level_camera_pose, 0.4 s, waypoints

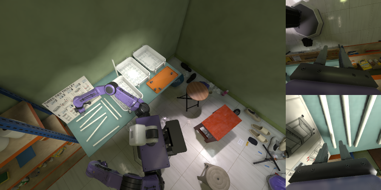R -624 1182 379, -25 94 -23, 67 0 -74, 36. L -327 1114 -67, 0 100 0, -91 0 -41, 38. Base. Camera 1259, -2 90 44, 100 2 0
R344795345475594477567500426036 L418778233500600500409500459038 B500500500

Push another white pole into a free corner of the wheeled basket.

R339811341
